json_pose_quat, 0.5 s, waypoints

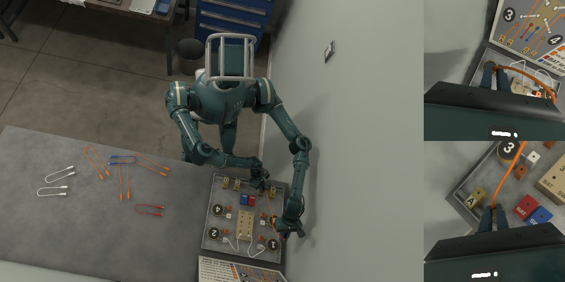R 474 206 864, 46 35 -82, 59 -80 -1, 11. L 733 211 976, 57 -6 -82, -9 -100 0, 11. Base. Camera 740 -279 2203, -39 17 -91, 14 98 12
{"right": {"position": [0.474, 0.206, 0.864], "rotation": [0.097, -0.905, -0.297, -0.287], "gripper": 0.011}, "left": {"position": [0.733, 0.211, 0.976], "rotation": [0.015, 0.953, -0.045, 0.300], "gripper": 0.011}, "base": [0.000, 0.000, 0.000]}

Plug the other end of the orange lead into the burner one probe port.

{"right": {"position": [0.474, 0.205, 0.864], "gripper": 0.000}, "left": {"position": [0.714, 0.212, 0.920], "rotation": [0.014, 0.953, -0.040, 0.301], "gripper": 0.000}}
